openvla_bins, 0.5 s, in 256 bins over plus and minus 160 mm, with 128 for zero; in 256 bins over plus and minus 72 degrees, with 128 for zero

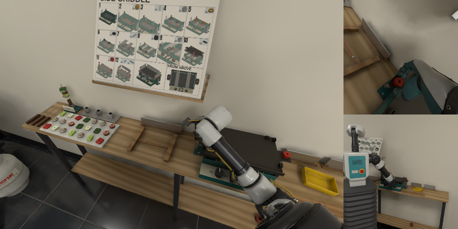R 134 93 726, 0 76 65, -10 -65 75, 36, tips 15 21 124, 24 72 125, 6 73 126, -10 40 66, -21 39 59. Base. Head -28 40. Camera 662, 1 -76 -65

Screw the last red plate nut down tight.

129 129 127 129 67 75 95 128 128 128 128 128 128 128 128 128 128 128 128 128 128 128 128 128 128 128 128
